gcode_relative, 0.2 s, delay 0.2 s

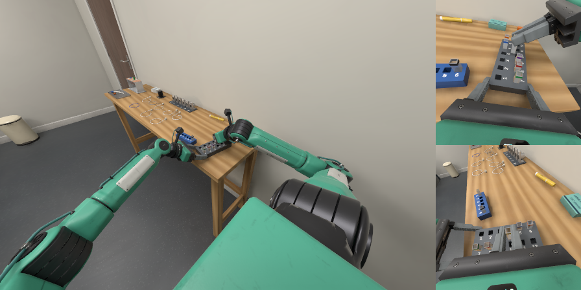R 529 -503 75, 79 -16 -59, -19 -98 1, 12. L 551 -405 20, -16 -84 -53, -98 19 1, 80. Camera 113 -66 503, 53 -57 -62, -73 -68 0

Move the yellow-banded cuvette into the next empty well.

T1 G91 G1 X-1.1 Y0.5 Z-2.1 A0.0 B0.0 C0.0 S0.0
T2 G91 G1 X0.1 Y0.1 Z0.0 A0.0 B0.0 C0.0 S69.7
